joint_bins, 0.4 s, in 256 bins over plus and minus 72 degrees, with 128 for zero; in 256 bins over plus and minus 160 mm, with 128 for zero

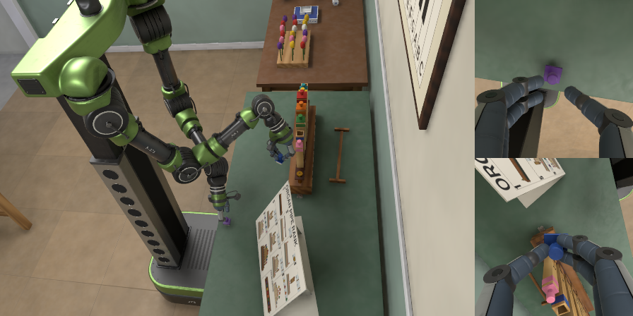R joints -34 18 98 -31 -94 -135, 530 13 308, -7 -3 -100, -93 35 5, 8, tips 0 -13 145, 12 12 146, -12 12 146. L joints -53 -5 88 26 -50 137, 293 -119 80, 0 0 -100, 10 -100 0, 26, tips 0 22 145, 12 -21 147, -12 -21 146. Torso joints 782. Base. Camera 695 -962 1481, -21 62 -76, 98 16 -14

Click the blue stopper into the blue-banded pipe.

119 147 103 132 141 123 0 128 130 127 128 127 127 128 126 127 128 128 128 128 128 128 53 128 128 128 128 128 128 128 128 128 128 128 128 128
